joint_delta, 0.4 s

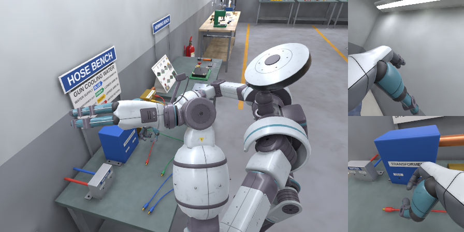R joints 78 54 -74 108 51 -39 80, 732 -100 111, 1 63 -78, 100 -7 -4, 14, tips 24 34 133, 26 83 135, 9 55 93. L joints 72 65 8 130 33 -92 94, 568 493 755, 95 -16 -28, -27 -87 -41, 119, tips 21 14 152, 30 -130 154, 6 -130 154. Torso joints 508. Base. Camera 255 886 1058, 23 -79 -57, -97 -26 -4

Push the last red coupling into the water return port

R487459455432590600335499t500500500i500500500m500499499 L500500501500501500500500 B500500500
